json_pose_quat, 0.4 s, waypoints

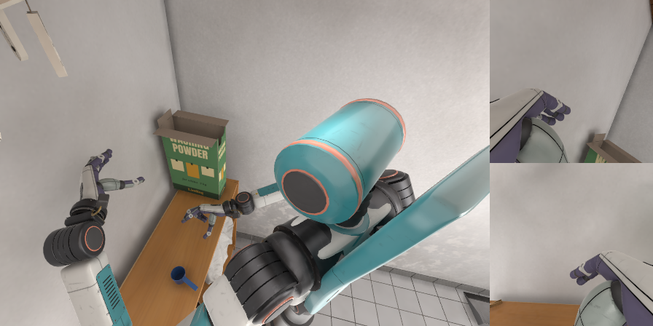R 413 190 140, -18 77 -61, 77 49 40, 90, tips 15 -5 122, 24 99 120, 6 100 123, -9 31 78, -18 32 71. L 449 339 511, 52 -80 -30, -84 -41 -36, 93, tips 15 10 122, 21 -103 119, 4 -105 123, -13 -106 119, -28 -101 98. Camera -75 317 935, 60 -43 -67, -53 -84 5
{"right": {"position": [0.413, 0.190, 0.140], "rotation": [0.261, -0.357, -0.824, -0.354], "gripper": 0.090, "thumb": [0.015, -0.005, 0.122], "index": [0.024, 0.099, 0.120], "middle": [0.006, 0.100, 0.123], "ring": [-0.009, 0.031, 0.078], "little": [-0.018, 0.032, 0.071]}, "left": {"position": [0.449, 0.339, 0.511], "rotation": [0.175, 0.624, -0.512, 0.563], "gripper": 0.093, "thumb": [0.015, 0.010, 0.122], "index": [0.021, -0.103, 0.119], "middle": [0.004, -0.105, 0.123], "ring": [-0.013, -0.106, 0.119], "little": [-0.028, -0.101, 0.098]}}

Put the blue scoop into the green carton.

{"right": {"position": [0.371, 0.246, 0.095], "rotation": [0.363, -0.397, -0.809, -0.236], "thumb": [0.015, -0.006, 0.122], "index": [0.024, 0.100, 0.120], "little": [-0.018, 0.032, 0.072]}, "left": {"position": [0.448, 0.339, 0.511], "rotation": [0.175, 0.624, -0.513, 0.564]}}
